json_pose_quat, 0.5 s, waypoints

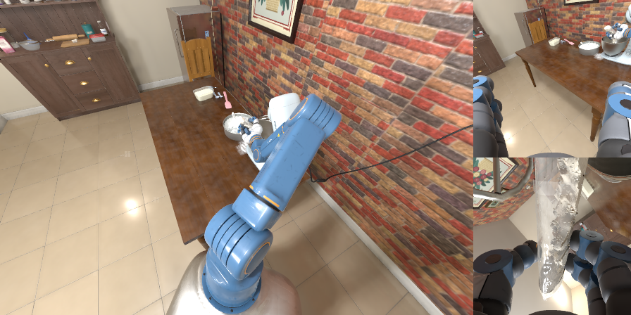R 153 -740 280, 54 -84 -3, 55 39 -74, 24, tips 0 -22 116, 16 25 118, -15 24 117. L 499 92 495, 14 -97 -20, -99 -12 -12, 115, tips 0 72 116, 15 -71 117, -15 -71 117. Camera 3 -74 825, 19 -62 -76, -95 -30 0
{"right": {"position": [0.153, -0.740, 0.280], "rotation": [0.424, 0.061, 0.717, -0.550], "gripper": 0.024, "thumb": [0.000, -0.022, 0.116], "index": [0.016, 0.025, 0.118], "middle": [-0.015, 0.024, 0.117]}, "left": {"position": [0.499, 0.092, 0.495], "rotation": [0.383, 0.555, -0.541, 0.502], "gripper": 0.115, "thumb": [0.000, 0.072, 0.116], "index": [0.015, -0.071, 0.117], "middle": [-0.015, -0.071, 0.117]}}

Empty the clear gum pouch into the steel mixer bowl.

{"right": {"position": [0.143, -0.744, 0.287], "rotation": [0.474, 0.117, 0.702, -0.518], "gripper": 0.009, "thumb": [0.000, -0.019, 0.114], "index": [0.015, 0.021, 0.116], "middle": [-0.015, 0.021, 0.117]}}
